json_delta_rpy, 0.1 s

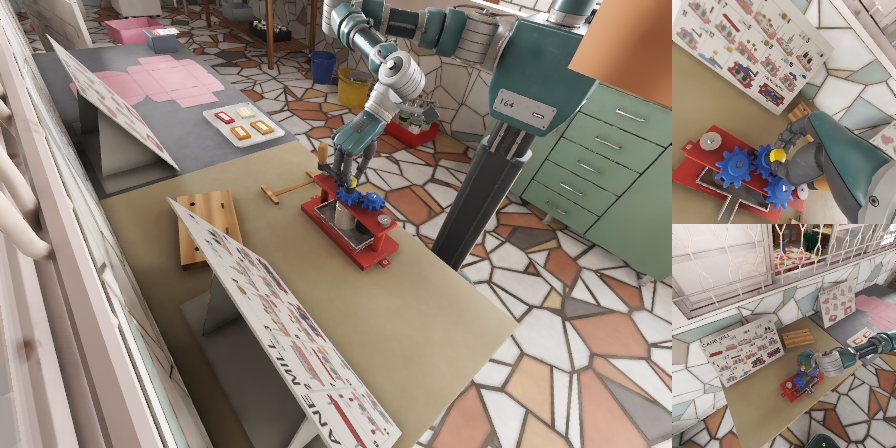R 502 -169 171, 1 -1 -100, 99 -17 1, 16, tips 15 29 124, 25 59 125, 7 60 126, -10 43 56, -22 42 51. Base. Camera 976 153 592, -57 -42 -71, -67 74 11

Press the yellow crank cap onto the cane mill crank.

{"arm": {"position": {"x": -0.2, "y": 0.1, "z": -0.8}, "grip": 0.03, "thumb": {"thumb_x": -0.5, "thumb_y": -7.1, "thumb_z": 2.0}, "index": {"index_x": 1.0, "index_y": 3.6, "index_z": 1.0}, "middle": {"middle_x": 0.4, "middle_y": 3.6, "middle_z": 1.5}}}
